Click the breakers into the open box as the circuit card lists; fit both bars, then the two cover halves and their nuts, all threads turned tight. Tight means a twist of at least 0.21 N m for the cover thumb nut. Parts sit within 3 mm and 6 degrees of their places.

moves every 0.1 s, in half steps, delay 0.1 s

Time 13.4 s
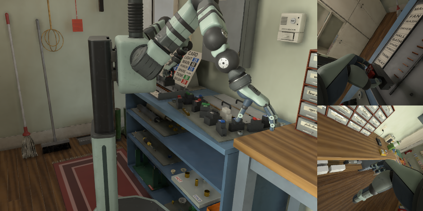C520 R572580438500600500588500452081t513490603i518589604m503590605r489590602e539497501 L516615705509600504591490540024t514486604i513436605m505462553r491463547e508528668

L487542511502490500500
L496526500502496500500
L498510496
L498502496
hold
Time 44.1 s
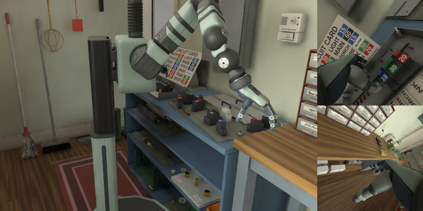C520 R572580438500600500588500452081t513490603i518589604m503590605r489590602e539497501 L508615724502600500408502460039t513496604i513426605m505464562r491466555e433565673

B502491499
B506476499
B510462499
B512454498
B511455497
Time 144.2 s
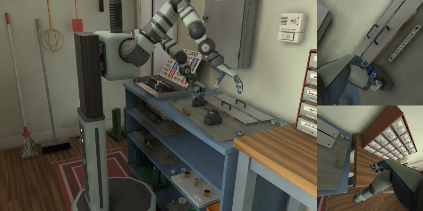C520 R572581525500600500598500479081t513490603i518589604m503590605r489590602e522496577 L562627642501600502407501463029t512491604i512435605m506464562r491466555e498540668

Lt503468492i504529491m500500497r500500497
Lt504458485i505539483
Li505537483m500500497
Lt504458484i505539481m500500497r500500498
Lr500500498
Lt505459484m500500497r500500498
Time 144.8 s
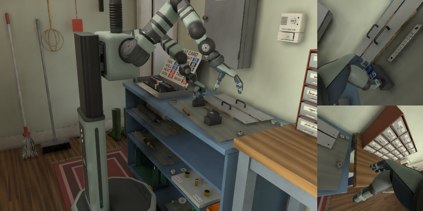C520 R572581525500600500598500479081t513490603i518589604m503590605r489590602e522496577 L562627642500600501407501463024t512487604i513437605m506464558r491466552e498540668

hold
L498500502m500500497r500500498
L496482504
L491460513t504462486i505537484r500499498
L477440536t504469491i504531489m500499498r500499498
L461432563500498500500t502477495i502523494r500499498
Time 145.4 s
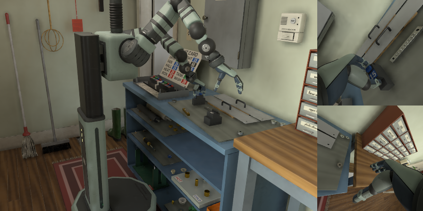C520 R572581525500600500598500479081t513490603i518589604m503590605r489590602e522496577 L562623644500600501407501463024t512487604i513437605m506464554r491466549e497537670

L447440588498498502500t503474493i504526492
L438458603t502469491i505530489r500499499
L432474612500498502500t502466489i506534487e438462605
L432484612500498502500t503462486i503537483r500499500
L432488612498498504500t507459484i498540480
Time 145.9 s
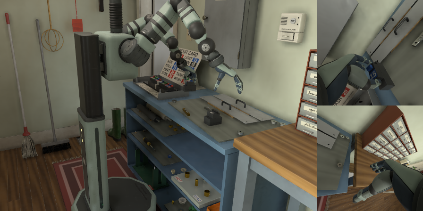C520 R572581526500600500598500479081t513490603i518589604m503590605r489590602e523496577 L545609671499600501408499461024t509486604i518437606m506463552r491464547e481521700

L430490612t509460484
L429492614500498502500
L430492612500498502500i505540481e398502576
L432492612498498504500e389510571
L431494614498496504500e384514559
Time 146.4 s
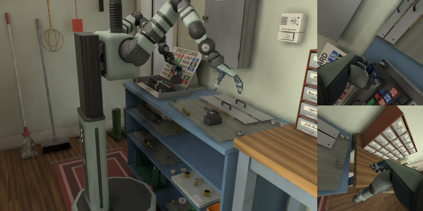C520 R572581526500600500598500479081t513490603i518589604m503590605r489590602e523496577 L529607698497600500408497460024t513486604i514437605m506463552r491464547e460520719

L433494614
L433492614500498502500
L432492612500498504500
L430492612500498504500
L430492610498498502500
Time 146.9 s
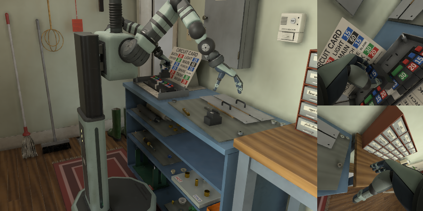C520 R572581526500600500598500479081t513490603i518589604m503590605r489590602e523496577 L510604730494600498409494458024t515487604i512437605m506463552r491464547e429527731

L430494612498498502500
L432498610500498504500e446536502
L438504601500498504500
L450524580t502460484
L466544555500498502500
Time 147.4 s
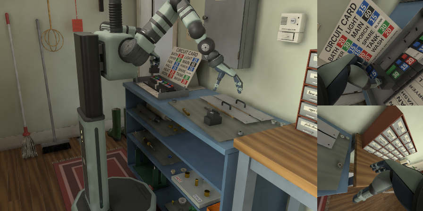C520 R572580526500600500598500479081t513490603i518589604m503590605r489590602e523496577 L492603760492600496410491457024t515487604i512437605m506463552r491464547e410537732

L480564530
L495572508
L498560498
L500538496
L500518498
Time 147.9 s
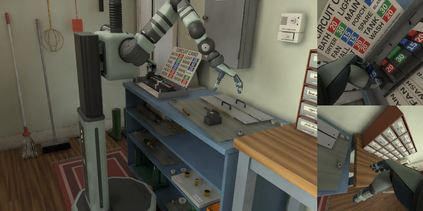C520 R572581526500600500598500479081t513490603i518589604m503590605r489590602e523496577 L487619768491599496411490456024t514487604i512437605m506463552r491464547e411541733

L498506498
hold
hold
hold
Lt502460484i507540481
L502500496
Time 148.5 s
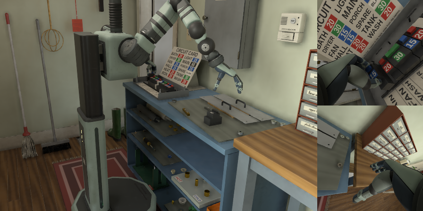C520 R572581526500600500598500479081t513490603i518589604m503590605r489590602e523496577 L487621768491600496411490456024t513486604i512437605m506463552r491464547e412542734

L502500494
hold
hold
hold
hold
hold
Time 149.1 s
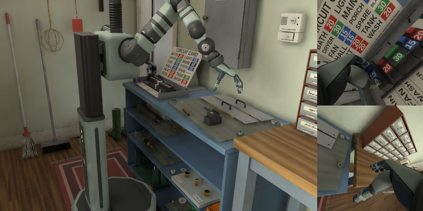C520 R572581526500600500598500479081t513490603i518589604m503590605r489590602e523496577 L487621768491600496411490456024t511486604i513437605m506463552r491464547e412542734

hold
L505506492
L509512487498502498500
L507516489
L504516494
L504512500
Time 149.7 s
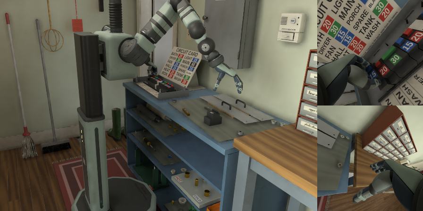C520 R572581526500600500598500479081t513490603i518589604m503590605r489590602e523496577 L489624766492600495410490457024t511486604i513437605m506463552r491464547e413542734

L506506502500500498500
L500506500503500492500
L494510496507500485500
L492516497507500487500
L492518497505500490500
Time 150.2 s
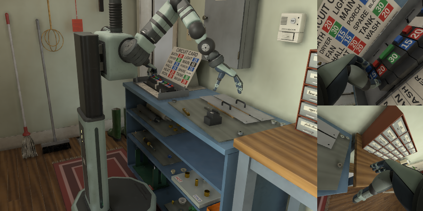C520 R572580526500600500598500479081t513490603i518589604m503590605r489590602e523496577 L488627766499600498410499457024t511487604i513437605m506463552r491464547e410545734

L494520496
L496524498
L496528500
L496528500t506458484
hold
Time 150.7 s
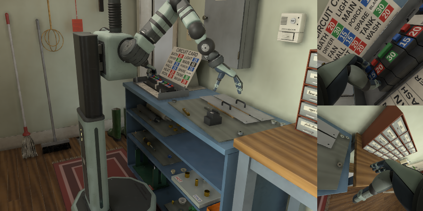C520 R572581525500600500598500479081t513490603i518589604m503590605r489590602e523497577 L488628766503600500410502457025t510488604i513439605m506463552r491464547e409546733

hold
L496520498t503477495i503521494
L496512498t499500500i500501500
L496510498t500501500i500499500
L496506498
L494500498t500499500i500499500
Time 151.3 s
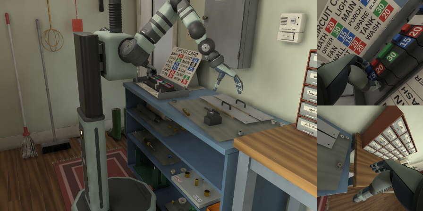C520 R572581526500600500598500479081t513490603i518589604m503590605r489590602e523497577 L489628766502600499410501457029t510491604i513437605m506463552r491464547e408547733

L494494498t500499500i500499500
L496478498t500503499i500495500
L500462496t501506500i500491500m500501504r500501504
L505460482500496500500t502507500i500488500m500502506
L513466463500492500500t502504500i500493500m500502506r500501504
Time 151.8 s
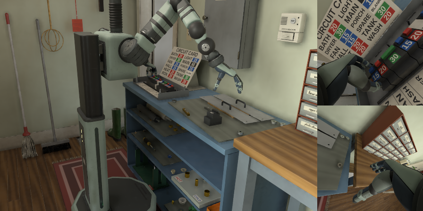C520 R572580526500600500598500479081t513490603i518589604m503590605r489590602e523496577 L488623766502600499410501457033t510493604i513432605m506463553r491464548e405547733

L527472434500488500500t501501500i500498500m500500505r500501504
L537480409502482500500m500499505r500501504
L542486394502480500500
L543492388500478500500t500499500r500500502e579444506
L543498388500476500500r500500501e610436499
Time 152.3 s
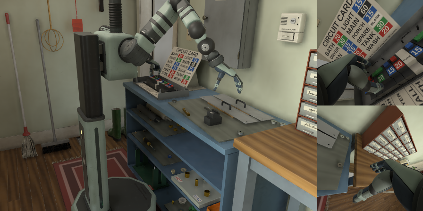C520 R572580526500600500598500479081t513490603i518589604m503590605r489590602e523496577 L496616746502600500417502445040t512497604i512425605m506464561r492466554e410541733

L545500386500476500500e639432487
L545500384498478498500
L545502382498478498500
L543502384498476500500
L543500386498476500500
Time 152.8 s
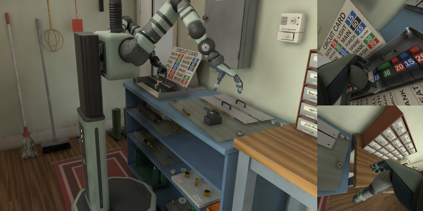C520 R572581526500600500598500479081t513490603i518589604m503590605r489590602e523496577 L508615716502600501430502428039t512496604i512425605m506463562r491466555e449525726

L539502389500476500500e630464371
L536502397500478500500e603462360
L531500411500482500500e569468376
L524500428498486500500e540476401
L516504451498490500500e523486432
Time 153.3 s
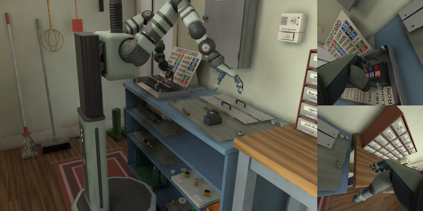C520 R572581525500600500598500479081t513490603i518589604m503590605r489590602e523496577 L520615685501600502448502415039t512496604i512425605m506463562r492466555e485516688

L510502471500494500500e511494463
L505502486500496500500
hold
hold
hold
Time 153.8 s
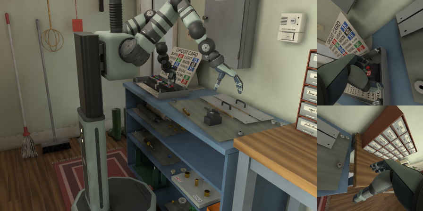C520 R572581526500600500598500479081t513490603i518589604m503590605r489590602e523496577 L522615679501600502452502412039t512496604i512425605m506463562r491466555e487517682

hold
hold
L496502502
L496502504
hold
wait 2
